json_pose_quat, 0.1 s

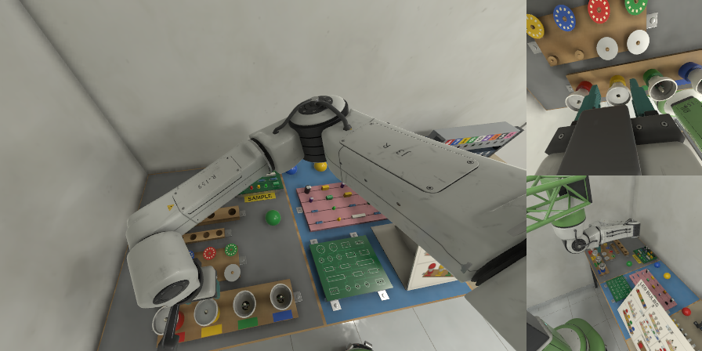R 641 232 103, 0 0 -100, -41 -91 0, 55. Base. Camera 506 152 616, 53 -35 -77, -55 -83 0
{"arm": {"position": [0.641, 0.232, 0.103], "rotation": [0.001, -0.977, 0.212, 0.001], "gripper": 0.055}, "base": [0.000, 0.000, 0.000]}

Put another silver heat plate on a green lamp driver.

{"arm": {"position": [0.676, 0.220, 0.078]}}
